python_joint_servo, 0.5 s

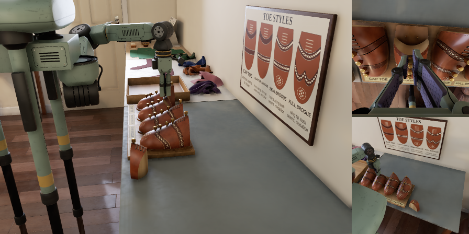R joints -99 109 70 127 64 94 -35, 528 179 931, 0 0 -100, 6 -100 0, 9. Torso joints 593. Base. Camera 405 -995 1312, 13 91 -39, 99 -15 -1
arm.servo_j([-1.731, 1.898, 1.228, 2.209, 1.110, 1.635, -0.607])
arm.gripper.move(0.009)
torso.move(0.593)
base.move(0.000, 0.000, 0.000)

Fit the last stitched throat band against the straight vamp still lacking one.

arm.servo_j([-1.731, 1.887, 1.251, 2.223, 1.132, 1.620, -0.610])
arm.gripper.move(0.000)
